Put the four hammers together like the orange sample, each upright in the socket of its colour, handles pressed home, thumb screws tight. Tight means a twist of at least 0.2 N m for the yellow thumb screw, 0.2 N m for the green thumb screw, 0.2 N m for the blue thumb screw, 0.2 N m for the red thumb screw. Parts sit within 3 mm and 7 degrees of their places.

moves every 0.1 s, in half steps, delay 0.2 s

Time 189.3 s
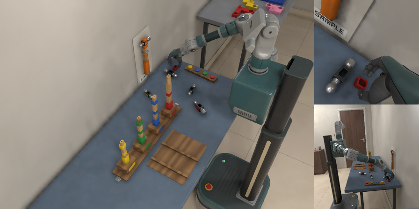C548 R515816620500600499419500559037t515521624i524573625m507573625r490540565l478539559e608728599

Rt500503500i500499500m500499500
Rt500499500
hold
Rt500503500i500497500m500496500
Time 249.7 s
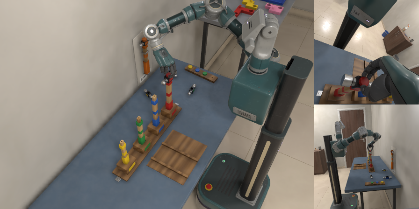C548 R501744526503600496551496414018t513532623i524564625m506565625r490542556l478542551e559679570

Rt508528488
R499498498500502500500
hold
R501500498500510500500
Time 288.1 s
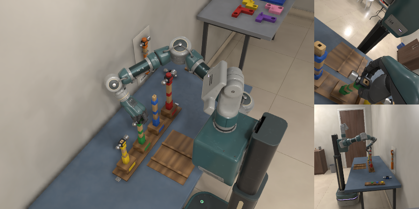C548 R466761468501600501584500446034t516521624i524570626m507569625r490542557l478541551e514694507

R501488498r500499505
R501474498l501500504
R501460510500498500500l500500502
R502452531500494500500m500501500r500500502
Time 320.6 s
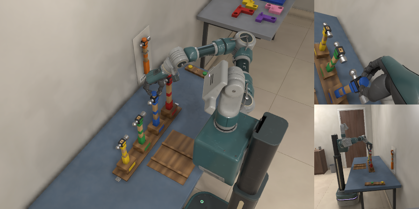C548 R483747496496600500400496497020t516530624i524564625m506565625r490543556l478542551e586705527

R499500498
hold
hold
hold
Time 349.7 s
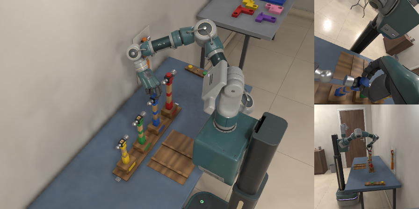C548 R484749496502600497536496407020t515530624i523563625m506566625r490543556l478541551e549685521

R503500497498608501500t502512497m499492497e609528519
R503498495500608500500t502513496e609528511
R501498498501606502500t502514496i499495499m499491497e599528504
R501498498501600502500m500491497
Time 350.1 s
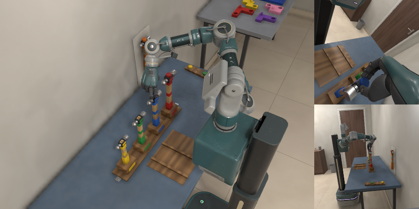C548 R484750496499600496468496405019t515530624i524563625m506565625r490543556l478541551e571690526

R501498496499590502500t501513497
R498498494499574502500t501512497e546506493
R499498496499550502500t501507498i499497499m500495498e529516498
R499498498500518500500t500502500i500499500m500499500
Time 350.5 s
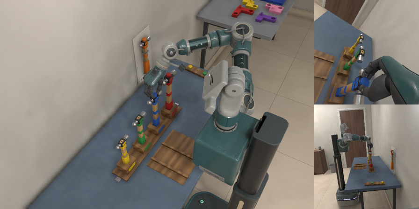C548 R484749496496600498415496447019t515530624i524562625m506565625r490543556l478541551e585692525

R499498498500488500500t500499500i500501500m500501500
R499498496500464500500i500502500m500502500
R501498498502442499500t500499500i500503500m500502500e472524512
R501498498501420498500t500498500i500503500m500503500
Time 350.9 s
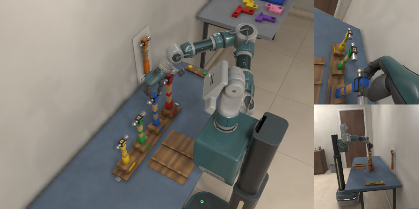C548 R483749496496600498412495453022t516528625i524563625m506566626r490543556l478541551e585694525

R499500498501404498500t500493500i500508500m500506500r500499502l500499501
R499500496500394500500m500505500r500497504l500499503
R499500496500390500500t500496500r500498506l501497504
R499498496502390499500r500499504l501499505
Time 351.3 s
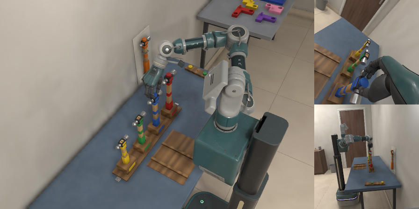C548 R484749496498600497453496412031t516524625i524569625m506571626r490542557l478541552e571697528

R501500496502392499500e392492486
R501500496502392499500r500500502l500500503
R501500498504392499500r500500502
R499500498504390499500r500500502l500500502e417486471
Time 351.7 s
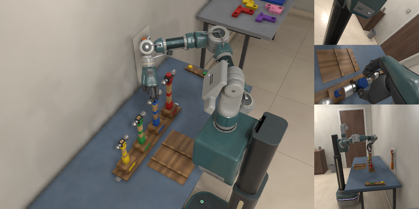C548 R483749496500600496530496405036t515521625i524572625m506573626r490540562l479539557e550696525

R499500496504390499500r500500502e425458461
R499498496504392499500r500500502e436428449
R501498498506392498500e453426449
R503498497504392499500e468436453
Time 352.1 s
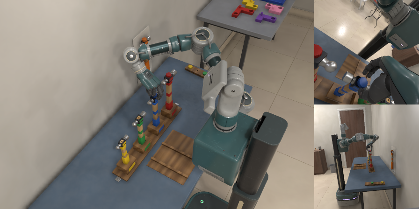C548 R483749496502600497589497455036t515521625i524572625m506573626r490540565l479539559e534688518

R501498498502390499500e483446461
R501498498502392499500e498452469
R501498498502398499500
R501498496502418499500
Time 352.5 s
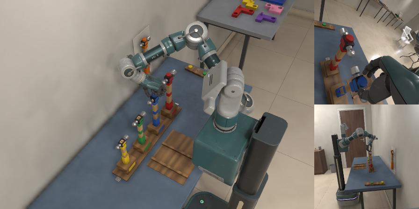C548 R483749496503600501595497532036t515521625i524572625m506573626r490540566l479539559e531675509

R501500496502442499500
R499500498502472499500
R499498496500492500500e501494498
R499498496
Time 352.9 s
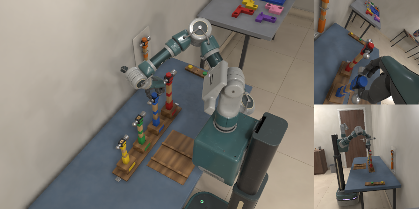C548 R484749496502600503565496576036t515521625i524572625m506573626r490540566l479539559e534674510

hold
Rt500502499m500499499
R500500500t500507499i500497500m500496499
R498500501t499504500m500496500
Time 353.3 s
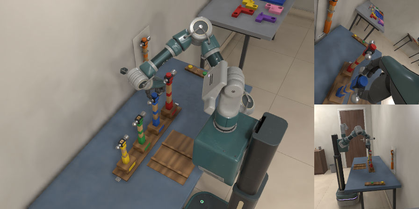C548 R483749496502600503565496576036t516522625i524572625m506573626r490540566l479539559e534673509

R498500499t499508500i500492500m500491500
Rt500501500i500496500m500498500
Rt502517495i499491498m500492497r500500498l500500499
Rt503530488i498486495m499487494r500500497l500500497
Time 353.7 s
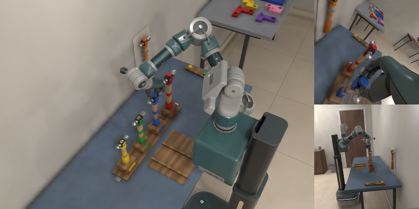C548 R483749496502600503565496576023t515528624i524566625m506566625r490540566l479539559e533673509

Ri498486495m499486494l501500497
R501498498500504500500t503528489i498484495m499485494r500500497
R501498498500518500500t503529488m500484494r500500497l501501498
R499498498500536500500t504530487i497483494l500500498
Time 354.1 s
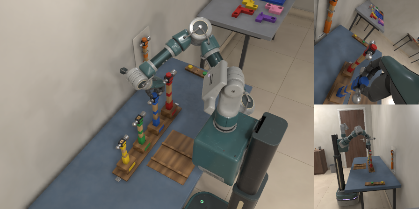C548 R483749496502600503565496576018t515532623i524565625m505565624r490540563l479539556e533673509

R499498498500560500500r500500497l500500498
R499498498500578500500t505530487i497485495m500485493l500500498
R499500498500584500500t505529488r500501497l500501498e487512499
R499498498498584501500
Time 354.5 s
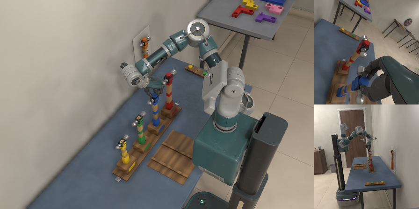C548 R483749497504600502593496537018t514532623i524564625m506565625r491540559l479540553e530675509

R499498498498584501500
R502500499498586501500m499486494r499501499l500501499
R502500499501586502500e519510517
R502498499501584502500
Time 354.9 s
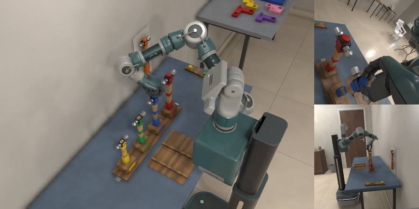C548 R483749497504600499597496476018t514532624i524564625m506564625r490541557l479541552e531678511

R501498498500584500500t505530487m500485493r500501499l500501499
R501498498498582501500e546518531
R502498499499576502500e553526535
R502498499501568502500t505529488m500486494r500501499e556534536
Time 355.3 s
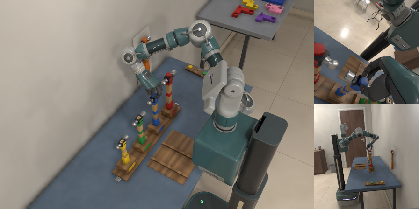C548 R483749497503600497566496425018t514532623i524564625m505565625r490542556l478542551e538680516

R501498498500558500500
R501498496498544501500e539520520
R499498496500526500500
Rt508527489i498487495
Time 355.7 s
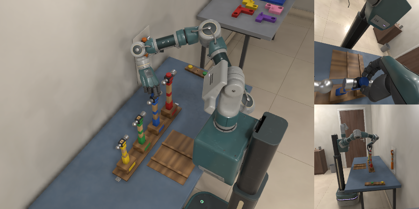C548 R483749497502600496536496407018t512532623i524563625m506565625r490543556l478542551e548685521

hold
hold
R501498498501506502500
R501498498501526502500
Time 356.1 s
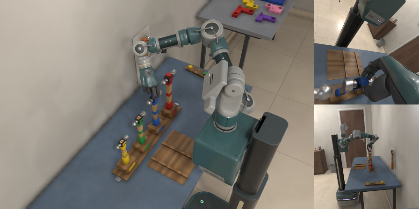C548 R483749497502600496532496405018t512532623i525563625m506565625r490543556l478542551e549685522

R501498498500546500500e546516514
R501498498498554501500t509527489
R502498499499554502500
R501498498501554502500
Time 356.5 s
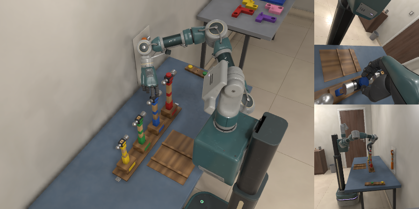C548 R483749497500600496506496400017t512532623i525563625m506565625r490543556l478542551e557687524

R501498498500554500500e557522511
R501498498498556501500t512527489
R499498498498550501500
R499498496500528500500
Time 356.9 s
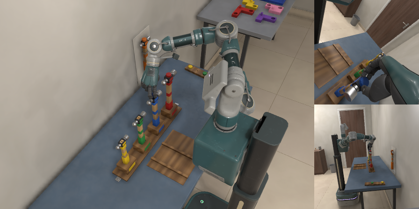C548 R483749497498600496463496407017t510532623i525562624m506566625r490543556l478542551e568690526

R499498496
Rt514527489i496488496m499484493
R499498498501502502500
Rt515528489
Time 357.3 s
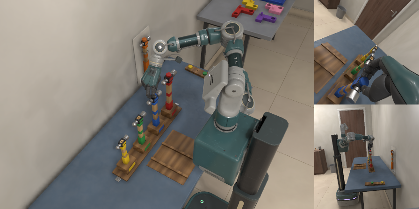C548 R483750497499600496457496410017t510532623i525562624m506566625r490543556l478542551e571690526

hold
R499498498500494500500
R499498498502466499500t516528488i497487495
R498498499502440499500t511519494i498491497m500489496
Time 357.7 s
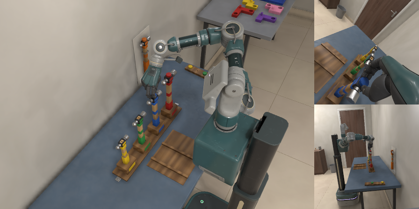C548 R483749497498600496461496408018t512532623i524563625m506566625r490543556l478542551e571690526

R497498497502432499500t501505499i500497499m500498499
R499498496499442498500t495500500i500499500m500502501
R503498497499466498500t494499499i500500499m500503500
R503492497500486500500t495499499i500501500m500504500
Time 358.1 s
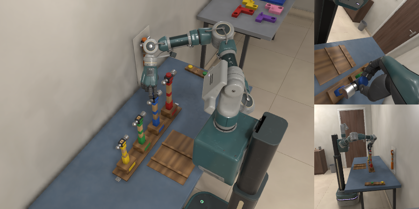C548 R483749497500600496501496400020t516530624i525565625m506565625r490543556l478542551e559691525

R503478497t498499499i500501500m500504500
R509464495t500493500i500506500m500507500r500499502l500499501
R528460496t502491501i499507500m500506500r500496503l501498505
R556466499t503493501m500504500r500498506l500498503
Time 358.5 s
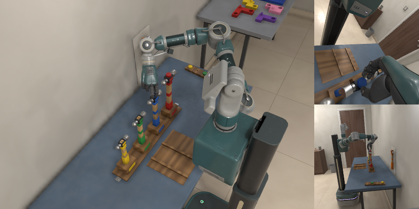C548 R484745497500600496507496400027t511527623i525568625m506570625r490543556l478542551e558689525

R584490504r500499504l501498506
R602514507t502499500r500500503
R602534509t501499500r500501504l501499504
R599544512e596542496
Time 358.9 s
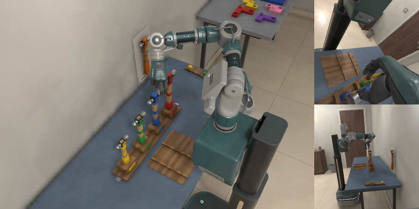C548 R502744499499600496507496400038t514521624i524573625m506574625r490540562l479539558e574692526

R595552515r500500502
R590556519r500500502l500500501
R586562524m501500500
R581566529r500500501
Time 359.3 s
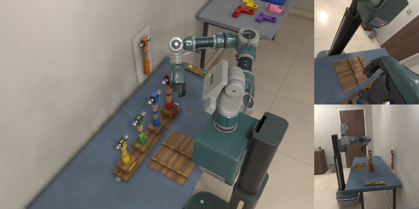C548 R520753502499600496507496400039t514520624i524573625m506574625r490541565l479539559e594703525

R575570537
R567572546501492498500
R555572555501470498500
R544572562502450499500
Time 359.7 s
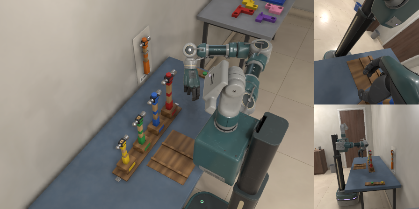C548 R536768510500600496509496400039t514520624i524573625m507574625r490541566l479539560e608714520

R534570571502436499500e460494521
R526568578502430499500
R519562582502426499500
R515552583504426499500
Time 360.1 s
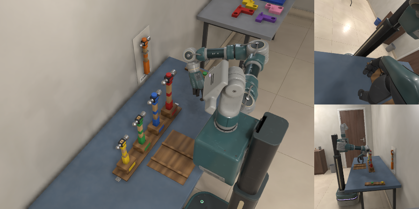C548 R544783525501600496549496413039t515520624i524573625m507574625r490541566l479539560e601713524

R511544586504426499500
R510536589502426499500
R511526592502424499500
R512518594504424499500
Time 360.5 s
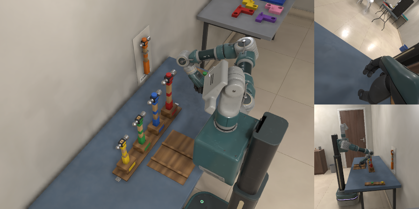C548 R547794544503600497586496449039t515520624i524573625m507574625r490541566l479539560e590713527

R512508594504426501500
R516500593502426501500
R520494594502426499500e520510497
R520490596504424499500e531510491
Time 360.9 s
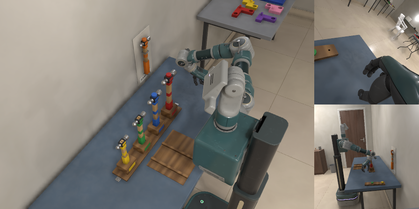C548 R551797564503600499600497500039t515520624i524573625m507574625r490541566l479539560e588713528

R523488599504426501500e539508489
R526490601504426501500e542512488
R528496600504426501500
R528510592504430499500
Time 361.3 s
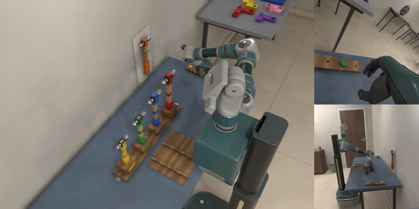C548 R557796587503600501582496557039t515520624i524573625m507574625r490541566l479539560e595715526

R520530571502442501500
R511544547502454501500
R502538522502470501500
R497524505502484501500
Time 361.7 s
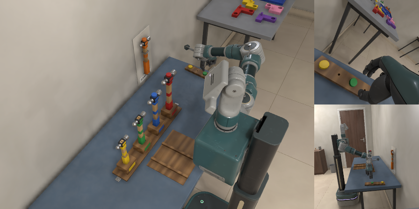C548 R562803601503600502555496583039t515520624i524573625m507574625r490541566l479539560e599718524

R496510499
R497502497502498501500
hold
hold
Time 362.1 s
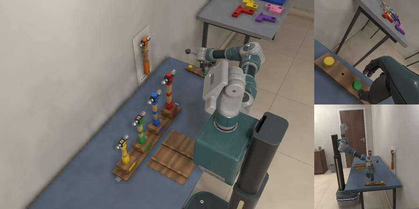C548 R561805601502600503551496586039t515520624i524573625m507574625r490541566l479539560e599718524

R499498498
hold
R499506498
R499518496
R497528497
R497532497t500501500m500499500
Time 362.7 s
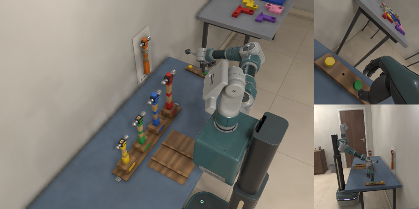C548 R561806602502600504551496586039t515520624i524573625m507574625r490541566l479539560e598719525

R497528497t501502500
R499520498t501507499i500498500m499497499r500500499l500501499
R499510498t500502500m500497500r500499500l500501500
Rt500503500i500499500m500498500
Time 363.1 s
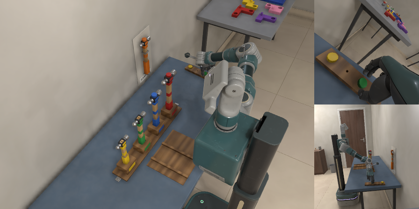C548 R561813601502600504551496586037t515521624i524573625m507573625r490541566l479539560e595720526

Rt501506499i500497499m500497499r500500498l500500498
Rt501507499i500497500m500497499r500500497l501500497
Rt501509498i500495499m500495499
Rt500507499r500500497l501501498
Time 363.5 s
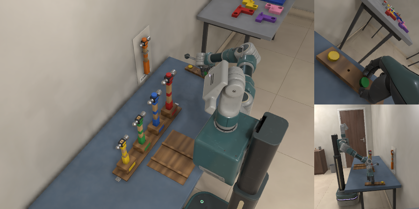C548 R561814601502600504551496586026t516528623i524570625m506569624r490540564l479540558e594720526

Rt500506499i500496500m500496500r500500497l500500498
Rt500506499m500496499l500500498
Ri499497500m500495499r500500497l500500498
Rt500507498i499496499m500494498l500501498
